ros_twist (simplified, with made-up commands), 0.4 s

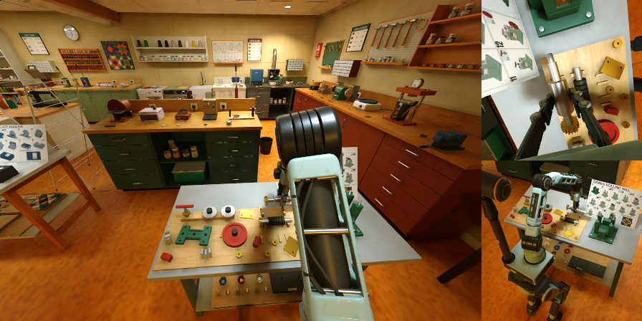R 571 1 121, 0 1 -100, -99 -15 0, 39. Base. Camera 10 143 678, 84 8 -54, 9 -100 0

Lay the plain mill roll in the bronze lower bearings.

twist: {linear: {x: -0.008, y: -0.133, z: 0.113}, angular: {x: 0.00, y: 0.00, z: 0.00}}
gripper: {position: 0.026}
cmd_vel: {linear: {x: 0.000, y: 0.000}, angular: {z: 0.000}}
